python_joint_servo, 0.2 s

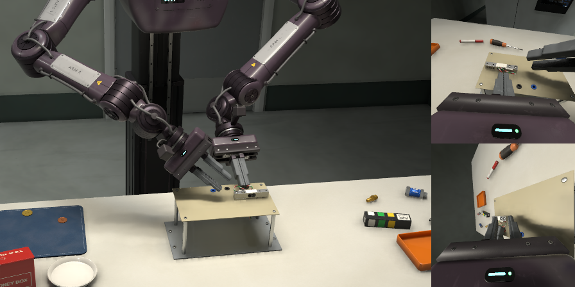R joints 47 41 -57 84 -37 -2 125, 635 -77 148, 48 67 -57, -7 -62 -78, 22. L joints 84 12 -127 90 -13 -64 136, 611 -9 116, 90 -8 -44, -9 -100 0, 0. Torso joints 837. Camera 1874 -632 1006, -80 35 -49, 36 93 6
right.servo_j([0.815, 0.724, -1.000, 1.468, -0.647, -0.032, 2.183])
right.gripper.move(0.022)
left.servo_j([1.464, 0.218, -2.212, 1.566, -0.225, -1.111, 2.375])
left.gripper.move(0.000)
torso.move(0.837)

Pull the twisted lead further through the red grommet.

left.gripper.move(0.024)
